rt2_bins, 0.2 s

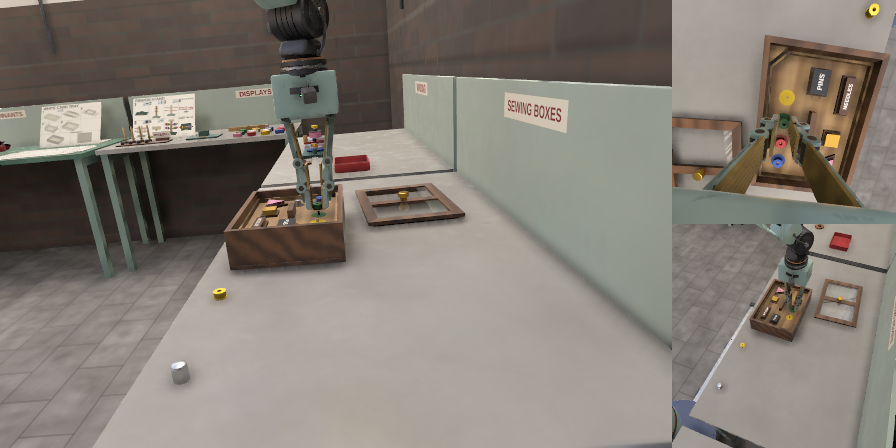R 704 -459 90, 0 0 -100, 1 100 0, 20. Base. Camera -211 -519 328, 95 3 -31, 0 -100 -9

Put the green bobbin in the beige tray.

0 128 128 126 128 128 128 239 128 128 128
